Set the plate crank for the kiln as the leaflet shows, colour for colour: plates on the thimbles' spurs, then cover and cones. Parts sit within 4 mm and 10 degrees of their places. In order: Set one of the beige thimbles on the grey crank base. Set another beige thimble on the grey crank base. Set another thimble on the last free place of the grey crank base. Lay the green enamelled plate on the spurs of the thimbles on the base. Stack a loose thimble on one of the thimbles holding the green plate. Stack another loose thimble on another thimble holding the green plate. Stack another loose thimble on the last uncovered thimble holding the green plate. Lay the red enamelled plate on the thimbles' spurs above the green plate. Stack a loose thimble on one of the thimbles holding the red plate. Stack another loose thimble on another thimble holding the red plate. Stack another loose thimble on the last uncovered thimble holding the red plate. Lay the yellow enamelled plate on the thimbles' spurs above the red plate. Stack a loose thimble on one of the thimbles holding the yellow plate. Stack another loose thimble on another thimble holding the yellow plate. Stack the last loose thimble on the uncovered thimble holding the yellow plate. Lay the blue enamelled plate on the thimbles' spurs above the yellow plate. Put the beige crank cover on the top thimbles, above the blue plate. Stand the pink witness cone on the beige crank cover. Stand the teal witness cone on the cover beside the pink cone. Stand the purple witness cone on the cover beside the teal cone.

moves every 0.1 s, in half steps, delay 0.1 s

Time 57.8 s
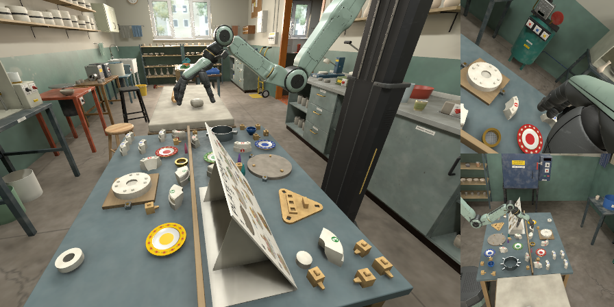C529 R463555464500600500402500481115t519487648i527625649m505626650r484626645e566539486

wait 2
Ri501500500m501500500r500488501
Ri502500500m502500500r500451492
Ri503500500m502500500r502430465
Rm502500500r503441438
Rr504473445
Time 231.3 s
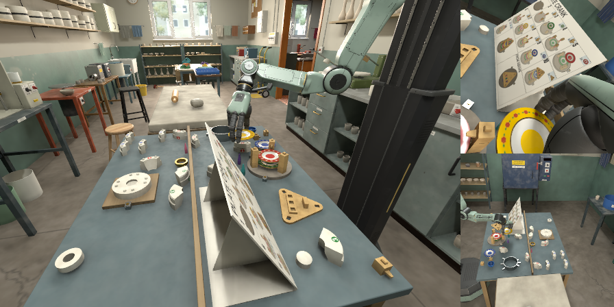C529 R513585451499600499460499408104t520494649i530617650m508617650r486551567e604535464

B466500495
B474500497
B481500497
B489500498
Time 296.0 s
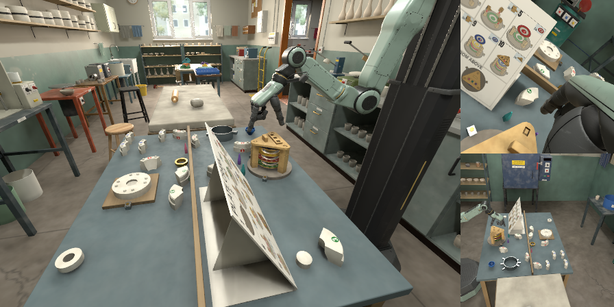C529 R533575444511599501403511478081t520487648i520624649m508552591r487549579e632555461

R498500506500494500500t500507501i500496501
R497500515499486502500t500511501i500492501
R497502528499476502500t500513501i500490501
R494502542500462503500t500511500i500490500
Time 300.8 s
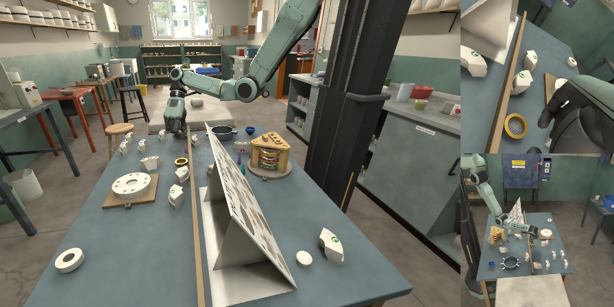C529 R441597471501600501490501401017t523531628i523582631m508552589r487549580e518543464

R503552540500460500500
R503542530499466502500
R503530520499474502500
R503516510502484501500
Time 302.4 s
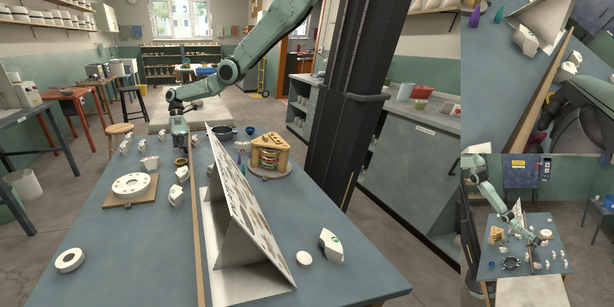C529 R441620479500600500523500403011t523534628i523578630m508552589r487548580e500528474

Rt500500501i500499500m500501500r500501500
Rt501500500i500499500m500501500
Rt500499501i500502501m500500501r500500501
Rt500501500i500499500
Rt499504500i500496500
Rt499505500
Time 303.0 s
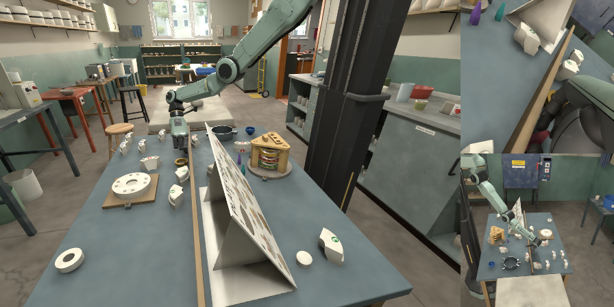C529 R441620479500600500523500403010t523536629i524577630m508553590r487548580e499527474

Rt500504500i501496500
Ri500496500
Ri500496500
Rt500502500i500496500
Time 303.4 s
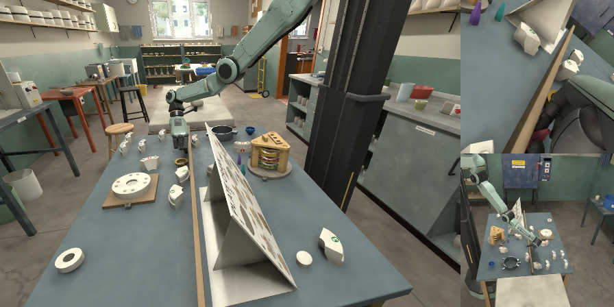C529 R441621479500600500523500403002t522540629i524571630m508553590r487548580e499527474

Rt500503500i501495500
Rt500500499i500499500
Rt501503498i501497498m500500498r500500498
Rt501506496i501495496m500500496r500500496
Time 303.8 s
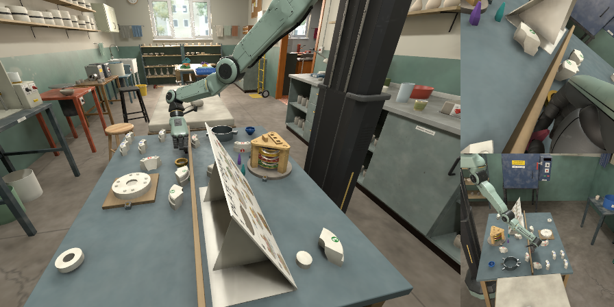C529 R441620479500600500523500403001t522541629i525569631m508553590r487548580e499527474

Rt501507497i501494496
R500496500t500508497i501493496m500500496r500500496
R500478500i501493497m500500496r500500497
R500458500m500500496r500500497
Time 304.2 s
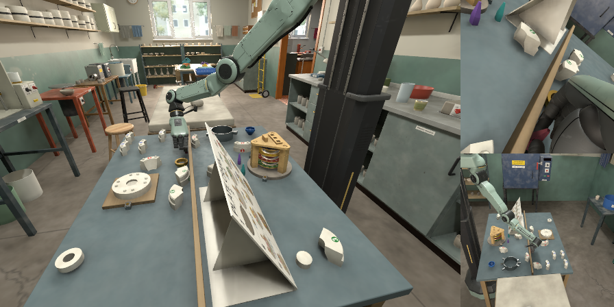C529 R441620479500600500523500403001t522541628i524569630m508553585r487548576e500527474

R501440498500502500500t501507497m500500496r500501497
R504430495500504500500
R503430490500510500500m500500496r500501497
R502442477501520498500
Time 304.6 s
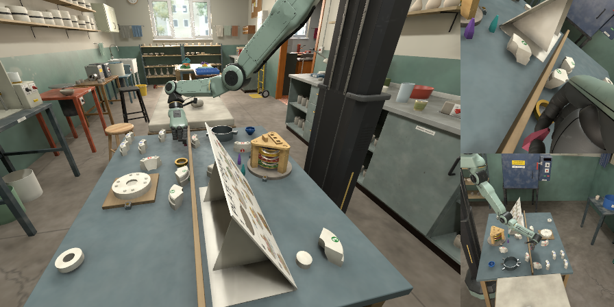C529 R442608479499600500521500402000t522541628i524569631m508553580r487549572e506534471

R504452464500530497500m500501497r500501497
R510460453498538499500
R513468442500546500500
R515472432500552500500m500501499r500501499
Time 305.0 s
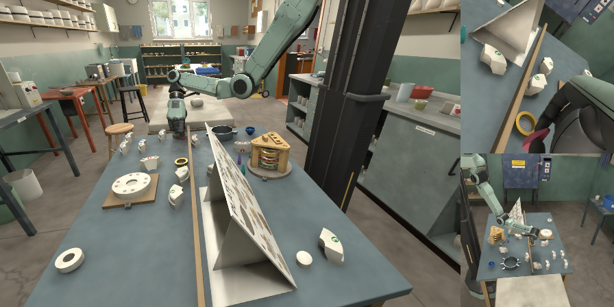C529 R443597472500600501500501400001t522541628i524569631m508554577r487550569e515541465

R518470424497552500500
R519468420497552500500
R522464412499552502500
R526464407499552502500
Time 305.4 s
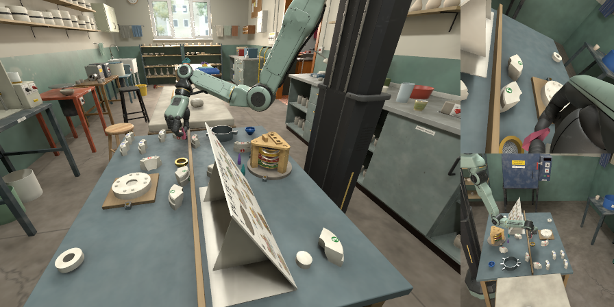C529 R446590456500600501461501408001t522541628i524569631m508555576r487551568e531550455

R526464410497552500500
R524466416497552500500
R520470428499552502500
R517474436499552502500
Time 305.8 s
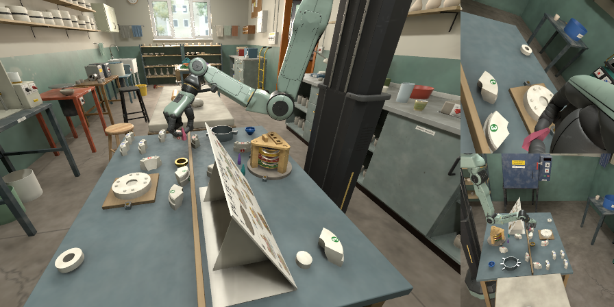C529 R452582436500600501428501430001t522541628i524569631m508555576r487551568e548555445

R516476445499550502500
R513480455497544500500
R509486467497534500500
R506494482499522502500
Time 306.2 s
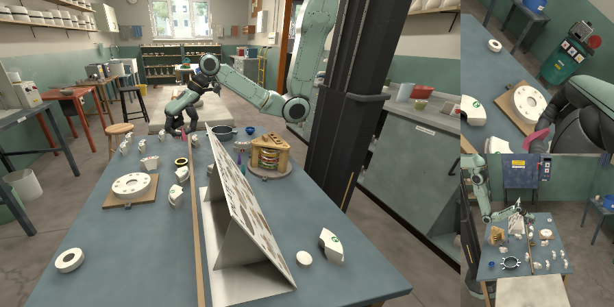C529 R455576424500600500407500462001t522541628i524569631m508555576r487551568e559557442

R500498493
R500500497500502500500
R500500500
hold
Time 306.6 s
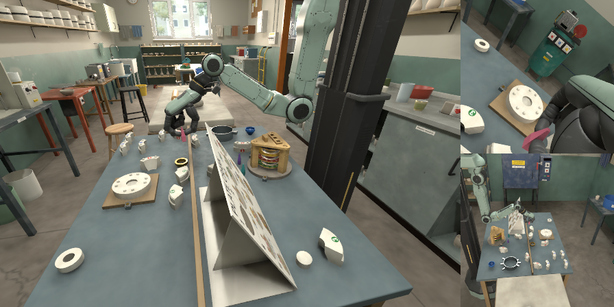C529 R456576421499600500404499472001t522541628i524569631m508555576r487551568e560557442

hold
B494500500
B485500500
R504498501t502507498i502492496 B476500500
B468500500
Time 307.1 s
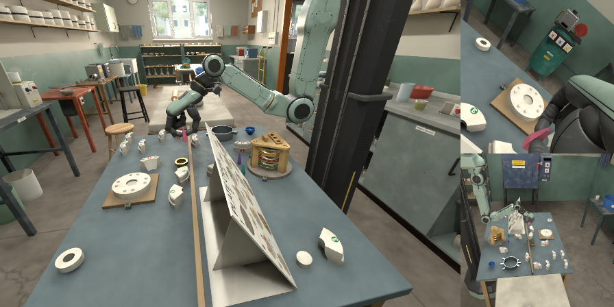C529 R458576422500600500404500472001t522541628i524569631m508555576r487551568e563557442

B460500500
B454500500
B449500500
B446500500
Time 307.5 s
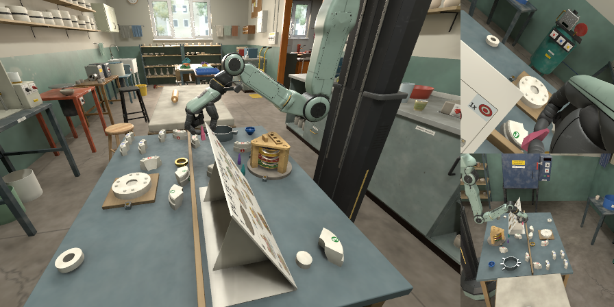C529 R475576426499600500404499472001t523541629i525568631m508555576r487551568e580557446

B443500500
B440500500
B440500500
B441500500
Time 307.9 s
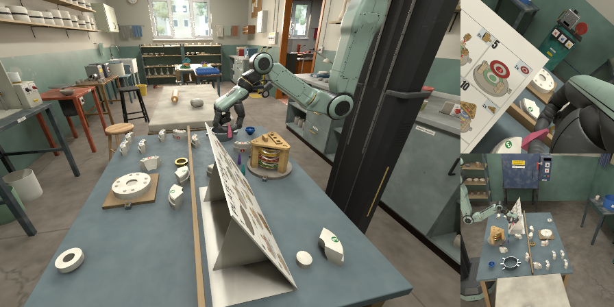C529 R500576431499600500404499472001t523541629i525568631m508555576r487551568e605557452

B443500500
B447500500
B453500500
B459500500
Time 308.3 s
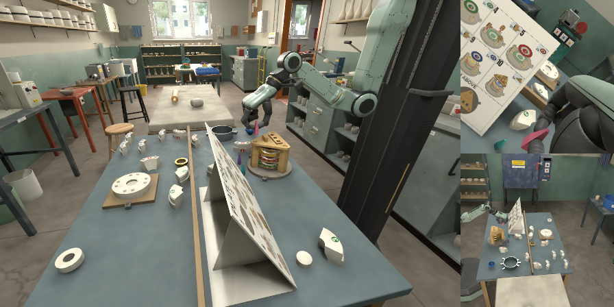C529 R525575437499600500404499472001t523541629i525568631m508555576r487551568e630557457

B465500500
B472500500
B481500500
B490500500
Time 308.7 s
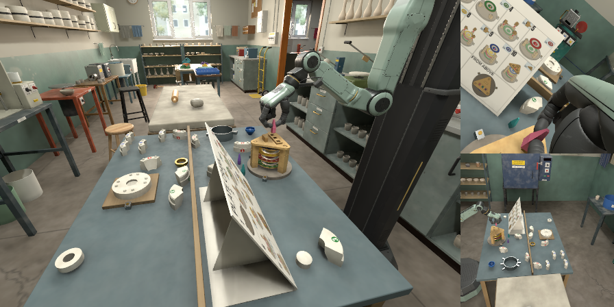C529 R541575440499600500404499472001t523541629i525568631m508555576r487551568e645557461

hold
hold
hold
hold
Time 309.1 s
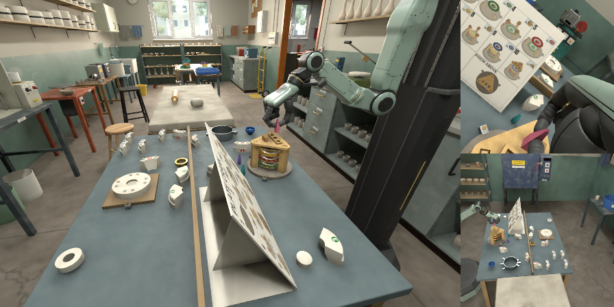C529 R543576441499600500404499472001t523541629i525568631m508555576r487551568e648557462

hold
R507508498500506500500
R509520494500510497500
R512522494500510497500
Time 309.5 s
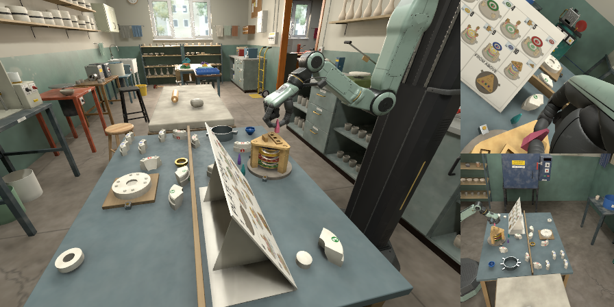C529 R544576441499600500404499474001t523541629i525568631m508555576r487551568e649557462

R512514497499510502500
R510506497
R504502501
hold
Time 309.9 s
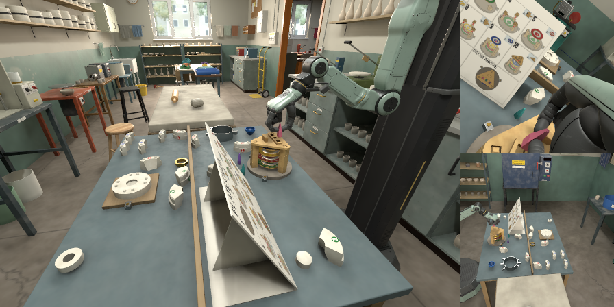C529 R546580440500600500402500480001t523541629i525568631m508555576r487551568e653557462

hold
hold
hold
hold
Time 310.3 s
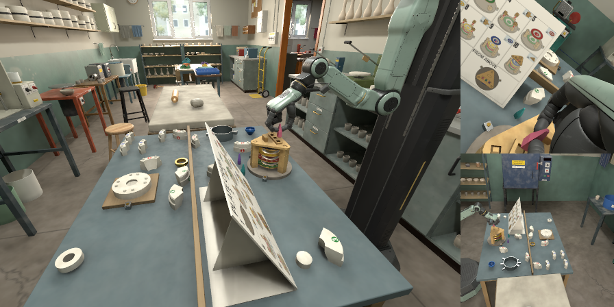C529 R546580440500600500402500480001t523541629i525568631m508555576r487551568e653557462

hold
R499510502500506503500
R498520503502512507500
R500524500501510506500
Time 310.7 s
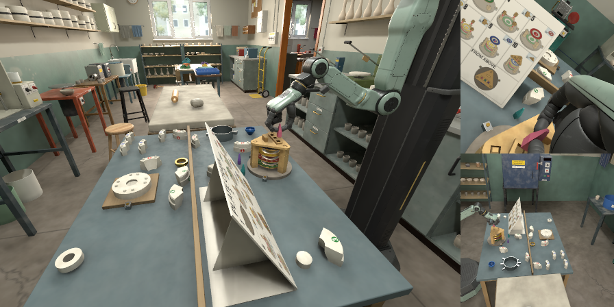C529 R546581440499600500402499482001t523541629i525568631m508555576r487551568e654557462

R503524500
R502522501
R499518502
Rt502508496
